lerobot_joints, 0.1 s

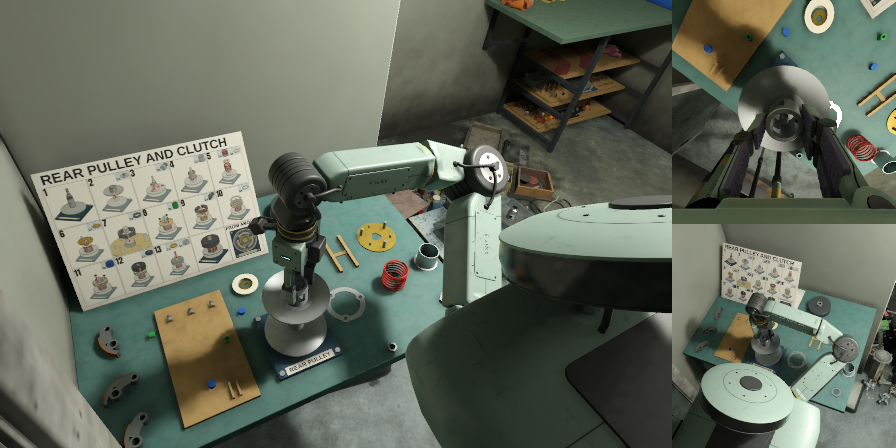R joints 40 114 -60 122 -53 100 50, 511 167 1028, -1 0 -100, 66 -75 0, 43. Torso joints 611. Base. Camera 51 379 1699, 60 -37 -71, -46 -88 7
{"j1.pos": 40.3, "j2.pos": 113.9, "j3.pos": -60.1, "j4.pos": 121.9, "j5.pos": -53.3, "j6.pos": 100.0, "j7.pos": 50.1, "grip.pos": 36, "t1.pos": 610.6, "forward.pos": 0.0, "left.pos": 0.0, "turn_left.pos": 0.0}

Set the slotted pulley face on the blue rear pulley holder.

{"j1.pos": 40.5, "j2.pos": 112.9, "j3.pos": -61.8, "j4.pos": 123.8, "j5.pos": -54.9, "j6.pos": 98.3, "j7.pos": 50.5, "grip.pos": 26, "t1.pos": 610.8, "forward.pos": 0.0, "left.pos": 0.0, "turn_left.pos": 0.0}
